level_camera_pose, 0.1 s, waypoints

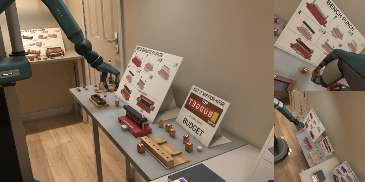R -130 374 1144, 0 100 0, 99 0 16, 10, tips 15 29 124, 15 64 126, 7 45 63. Base. Camera 474, -1 32 95, 100 3 0
R467593536500600500599500516010t500500500i500500500m500500500 B500500500

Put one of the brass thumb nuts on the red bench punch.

R477591518500600500600500503000t501512496i502488495 B499500500
